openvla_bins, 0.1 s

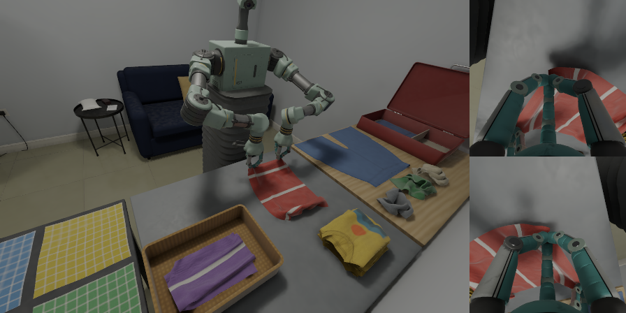R 81 44 979, -8 79 61, 50 -50 71, 0, tips 0 -6 145, 3 3 147, -11 5 146. L 240 -1 1060, -8 79 61, 100 7 5, 0, tips 0 8 146, 5 -2 147, -9 -3 147. Base. Camera 1492, 8 -79 -61

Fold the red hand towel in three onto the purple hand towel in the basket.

130 125 123 128 127 127 72 128 128 128 128 128 128 128 128 128 129 125 124 127 127 128 77 128 128 128 128 128 128 128 128 128 128 128 128
